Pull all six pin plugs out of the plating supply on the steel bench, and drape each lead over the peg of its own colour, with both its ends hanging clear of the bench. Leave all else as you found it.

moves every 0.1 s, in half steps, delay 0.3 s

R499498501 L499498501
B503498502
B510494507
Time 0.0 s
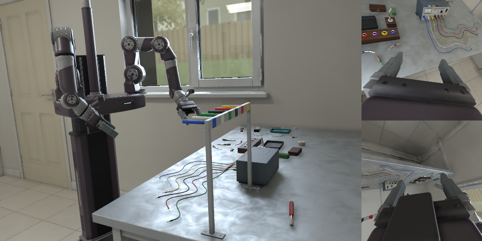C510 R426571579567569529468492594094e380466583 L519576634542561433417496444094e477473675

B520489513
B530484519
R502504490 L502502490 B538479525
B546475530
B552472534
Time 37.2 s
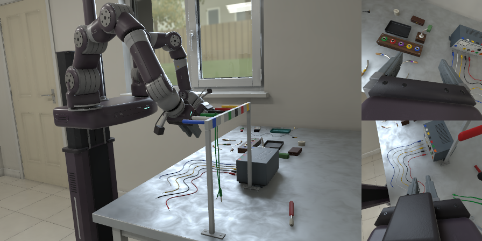C510 R512562503542573554579500439022e456465498 L550575624572561467461496408094e493473636

R490590564498476501500
R492596550496472502500
R492600535496470502500
R495592518498478501500
R496578506497490499500
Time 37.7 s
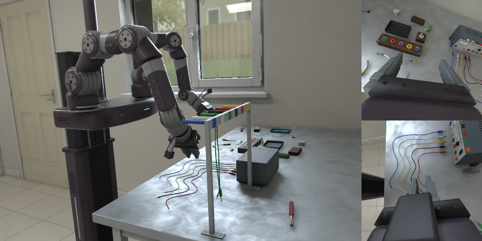C510 R510586522528574561591500459022e468482502 L550575624572561467461496408094e493473636

R497552499
R497534497
R499516498
R499504498
hold
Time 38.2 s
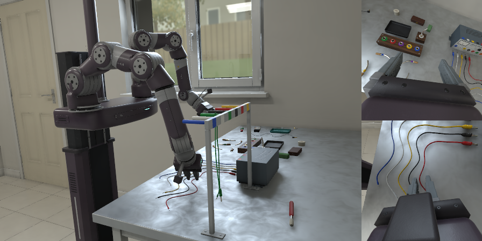C510 R510609527517575564597500474022e475502502 L550575624572561467461496408094e493473636

hold
R499500498
R499500498500500500478
hold
hold
hold
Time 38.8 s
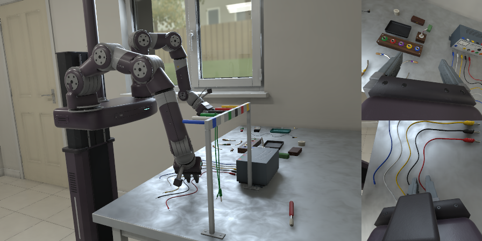C510 R509610527517575563597500474022e476504502 L550575625572561467461496408094e493473636

R498496501
R498480501500502500500
R499456498500504500500
R502428495502512499500
R505406491502520499500
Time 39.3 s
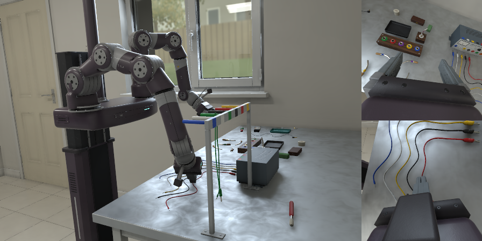C510 R510610527517575563597500474001e476503502 L550575625572561467461496408094e493473636

R512394483504526498500
R517394475504530498500
R525398462504534498500
R530402451505534498500
R533402447505534498500
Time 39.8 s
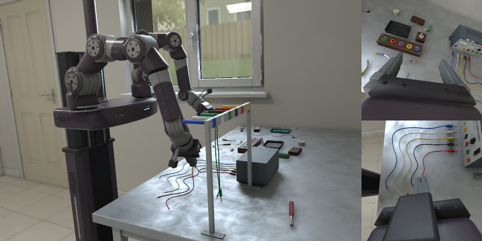C510 R511591525527575561592499461001e470485503 L550575625572561467461496408094e493473636

R531402448504534498500
R529404454504530498500
R526408460504524498500
R524412465504518498500
R520416471502512499500
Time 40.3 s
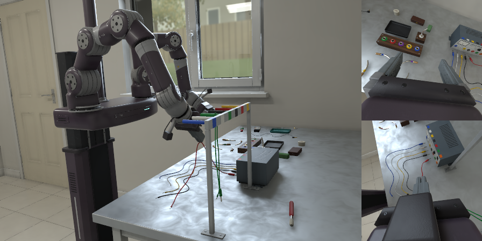C510 R519565512546572551575499434001e460466504 L550575624572561467461496408094e493473636

R517418479
R513424485500502500500
R510438489
R507454492
R505472496
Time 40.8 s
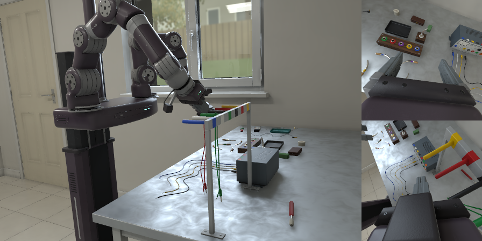C510 R525542504554571545564500423001e452454507 L550575624572561467461496408094e493473636

hold
hold
hold
hold
hold
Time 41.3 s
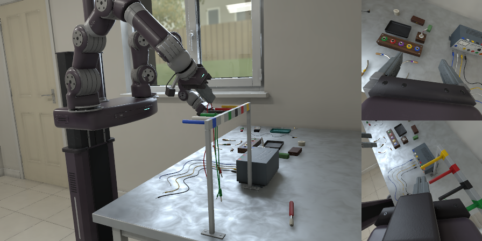C510 R527532502554571545564500423001e450451508 L550575624572561467461496408094e493473636

hold
R496500500
hold
hold
hold
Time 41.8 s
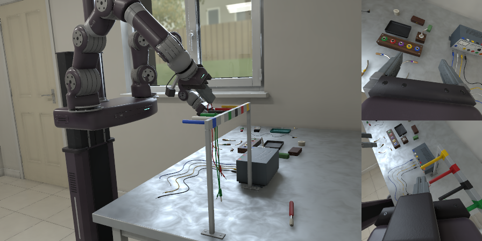C510 R527532502554571545564500423001e450451508 L550575624572561467461496408094e493473636

hold
hold
hold
hold
R506498495
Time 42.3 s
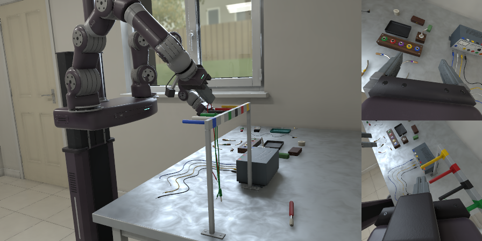C510 R527532502554571545564500423001e450451508 L550575624572561467461496408094e493473636

R515498489
R522498486
R526500484
R529498482
R528500480
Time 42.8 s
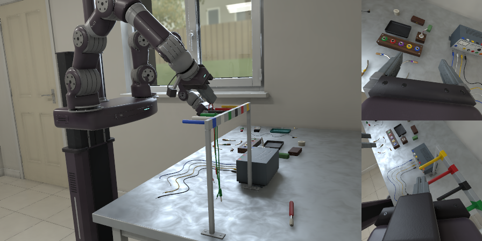C510 R529532501554571545564500423001e451452507 L550575625572561467461496408094e493473636

R530502480
R533506481
R529510482
R524510485499502498521
R512506492
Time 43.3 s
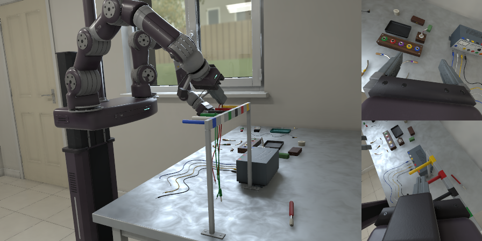C510 R537532496553571545564501423001e457457504 L550575625572561467461496408094e493473636

hold
hold
hold
hold
R497498499
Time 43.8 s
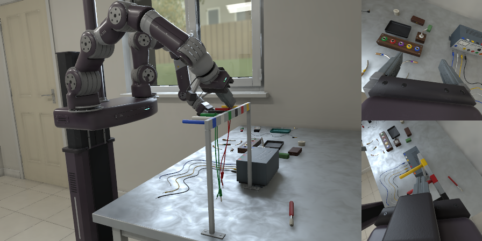C510 R542535493554571545564500423001e461462501 L550575624572561467461496408094e493473636

R497490499
R497482499
R497478499
R498478501
R498486501
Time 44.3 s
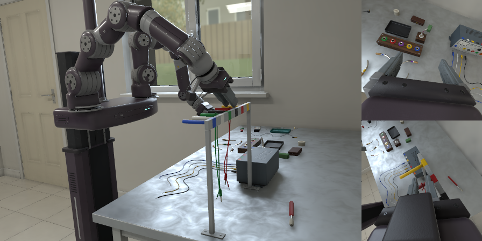C510 R542534493554571545564500423022e461461502 L550575624572561467461496408094e493473636

hold
hold
hold
hold
hold
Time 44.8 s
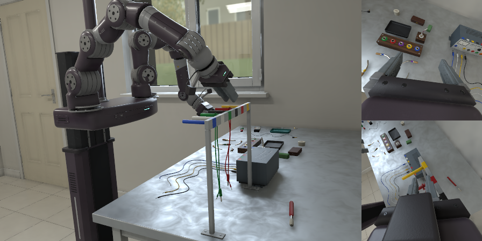C510 R542530493554571545564500423022e460460502 L550575625572561467461496408094e493473636

R478498510
R460498523
R435498536
R421506547500498500500
R430534554
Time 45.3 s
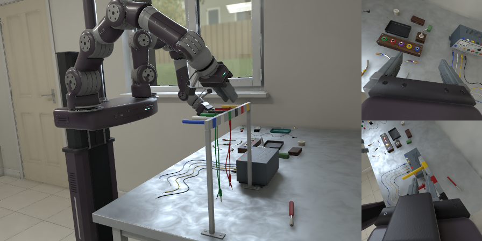C510 R541531493554571545564500423022e459459503 L550575624572561467461496408094e493473636

R451566557
R468584559
R475590560499500503500
R475590560497500503500
R473588561
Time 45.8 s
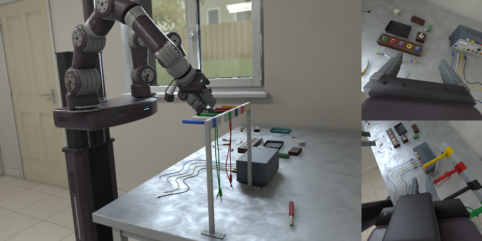C510 R525538506555571545564499423022e451452509 L549575625572561467461496408094e493473636

R473588561499500503500
R475588560499500503500
R476588557
R474588558498500501500
R476590557496500502500
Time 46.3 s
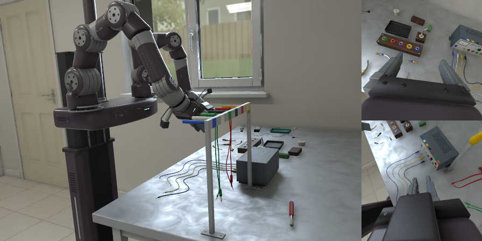C510 R520562522553572544564500423022e458461512 L550575625572561467461496408094e493473636

R478592554
R482596541499500503500
R486598526499500503500
R492588512
R495574504497502499500
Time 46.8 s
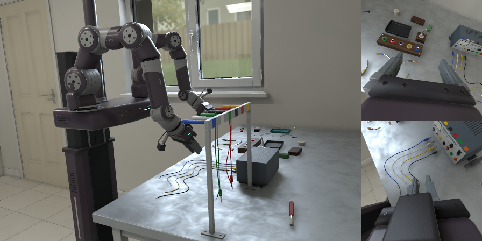C510 R514587537552574543564500423022e467478518 L550575625572561467461496408094e493473636

R498552501
R497532499
R499512498
R499504498500500500500
hold
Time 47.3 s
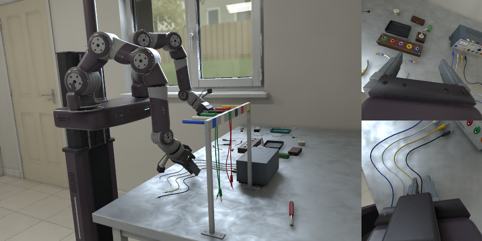C510 R513609541550575542564500423022e472498520 L550575625572561467461496408094e493473636

hold
R499502498
R499500498500500500478
hold
hold
hold
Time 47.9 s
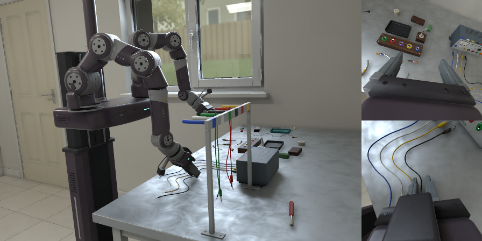C510 R513610541551575542564500423022e473499519 L550575625572561467461496408094e493473636

R500496500
R500480500
R501456497
R501428493
R501406484502500499500
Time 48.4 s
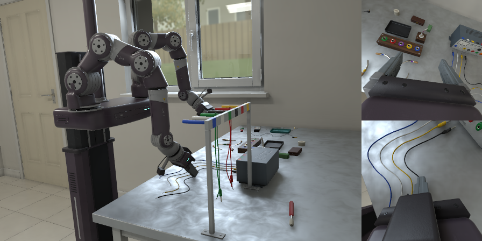C510 R512610541551575542564500423000e473499519 L550575625572561467461496408094e493473636

R501400469
R505402449503500497500
R508412430
R507424420504500498500
R508428413
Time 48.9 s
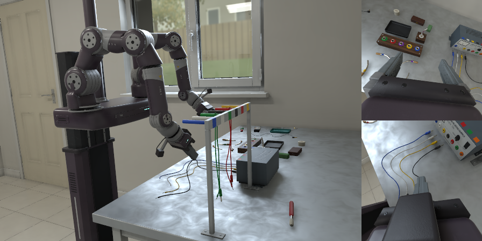C510 R513589536552575542564500423000e468481518 L550575625572561467461496408094e493473636

R508426411504498498500
R508426411
R507428413501500497500
R507426420
R509422428501500497500
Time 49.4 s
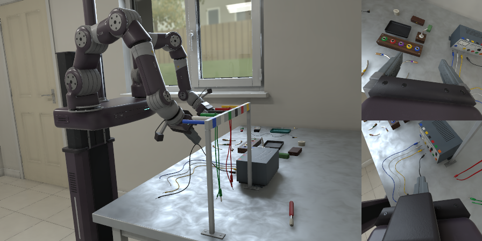C510 R515568515553572544564500423000e459466507 L550575624572561467461496408094e493473636

R510422440
R509420452
R508420465
R508424474
R506438480
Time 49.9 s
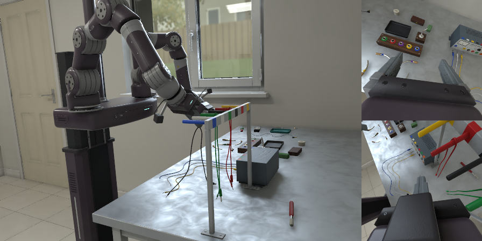C510 R518549496554571545564500423000e452458501 L550575624572561467461496408094e493473636

R504452485
R501474493
R499490498
hold
hold
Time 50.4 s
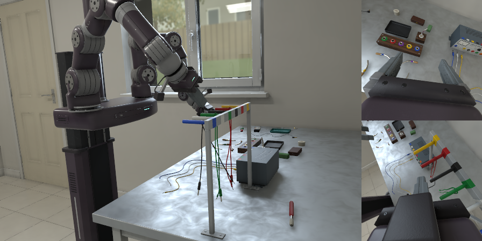C510 R519532490554571544564499423000e447452502 L550575624572561467461496408094e493473636

hold
hold
R498498501
hold
hold
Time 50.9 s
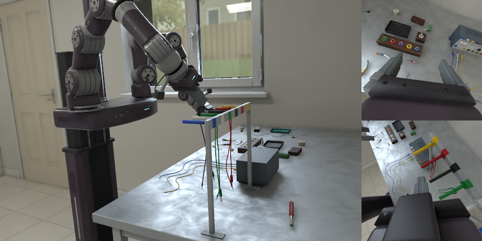C510 R520532490554571545564500423000e447451502 L550575624572561467461496408094e493473636

R507496497
R516496493
R524498489
R528498485
R529498482
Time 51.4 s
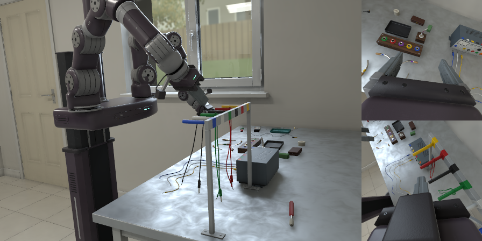C510 R521532489554571545564500423000e448452502 L550575624572561467461496408094e493473636

R531498481
R533502481
R536506477
R533510481
R525512487502502499522
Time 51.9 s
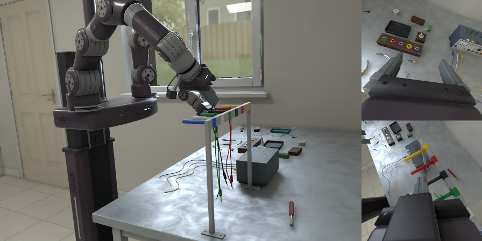C510 R529532485554571545564500423000e453456499 L550575624572561467461496408094e493473636

R512508492
R501502497499500498500
hold
hold
hold
